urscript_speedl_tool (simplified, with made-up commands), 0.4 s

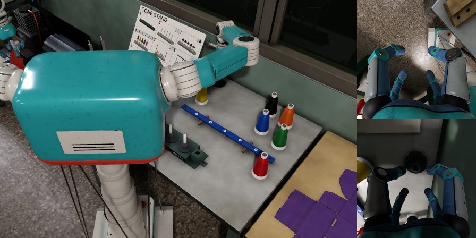R 196 1023 1312, 0 100 -1, 100 0 6, 52, tips 0 -33 123, 33 0 123, 0 32 123, -33 0 123. L -665 791 1133, 0 100 1, 74 0 67, 58, tips 0 35 123, 35 0 123, 0 -36 123, -36 0 123. Base. Camera 1116, -1 72 69, 100 1 0

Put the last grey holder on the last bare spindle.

right: speedl(in_tool([0.002, -0.008, 0.095, 0.00, 0.00, 0.00]), a=5)
right: rq_move(167)
right: set_thumb([0.000, 0.010, -0.001])
right: set_index([-0.014, 0.000, 0.000])
right: set_middle([0.000, -0.010, 0.000])
right: set_ring([0.013, 0.000, 0.000])
left: speedl(in_tool([0.000, 0.000, 0.000, 0.00, 0.00, 0.00]), a=5)
left: rq_move(138)
left: set_thumb([0.000, 0.000, 0.000])
left: set_index([0.000, 0.000, 0.000])
left: set_middle([0.000, 0.000, 0.000])
left: set_ring([0.000, 0.000, 0.000])
set_base([0.000, 0.000, 0.000])
